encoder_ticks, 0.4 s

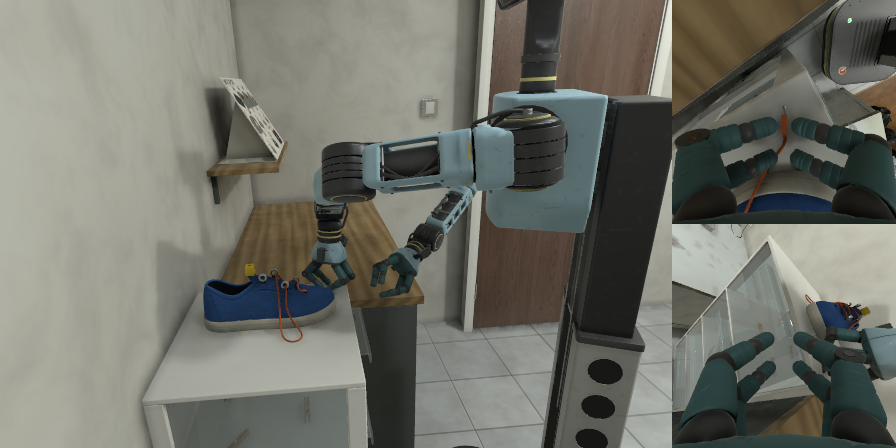R joints 26 55 -82 111 27 8 44, 356 -17 9, 36 88 -31, 63 2 78, 19, tips 19 -18 131, 19 18 131, -19 18 131, -19 -18 131. L joints 84 6 -115 71 -91 69 -120, 487 27 0, 2 12 -99, -99 12 0, 11, tips 19 14 109, 19 -13 109, -19 -14 109, -19 14 109. Torso joints 785. Base. Camera 112 880 500, 36 -88 -33, -93 -36 -5
2340,2671,1120,3308,2350,2138,2551,19,19,-18,131,19,18,131,-19,18,131,-19,-18,131,3009,2116,734,2856,1016,2838,685,11,19,14,109,19,-13,109,-19,-14,109,-19,14,109,785,0,0,2048

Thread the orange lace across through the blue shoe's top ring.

2341,2671,1120,3308,2350,2139,2551,19,19,-17,131,19,17,132,-19,17,132,-19,-17,132,3011,2169,738,2893,1015,2811,665,11,19,13,109,19,-14,109,-19,-13,108,-19,13,108,785,0,0,2048
